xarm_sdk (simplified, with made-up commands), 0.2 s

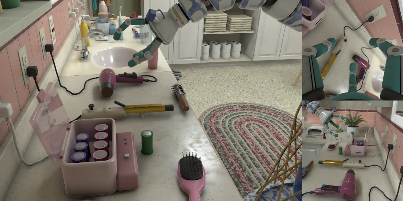R 740 -160 231, 74 -33 -59, -16 -93 33, 85, tips 0 -51 147, 44 25 146, -44 25 146. Camera 987 580 458, -35 -83 -44, -92 39 0
arm.set_servo_cartesian([740.1, -159.9, 230.8, 151.0, -47.5, 12.7])
arm.set_gripper_position(508)
arm.move_thumb(0.0, -50.6, 146.6)
arm.move_index(43.6, 25.3, 146.4)
arm.move_middle(-43.6, 25.3, 146.4)

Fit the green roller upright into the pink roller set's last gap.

arm.set_servo_cartesian([732.4, -121.9, 222.3, 151.3, -45.0, 22.9])
arm.set_gripper_position(510)
arm.move_thumb(0.0, -50.0, 146.9)
arm.move_index(44.0, 24.8, 146.6)
arm.move_middle(-44.0, 24.8, 146.6)
